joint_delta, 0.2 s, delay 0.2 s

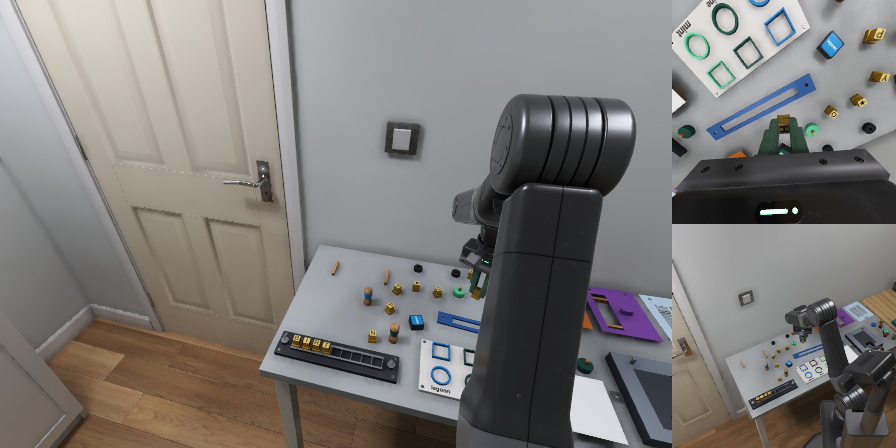R joints -32 42 81 -1 57 30, 544 221 918, 0 -1 -100, -3 100 -1, 14. Torso joints 447. Base. Camera -106 64 1507, 58 58 -57, 71 -71 0

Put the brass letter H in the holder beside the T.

R367437618504447839486 B500500500
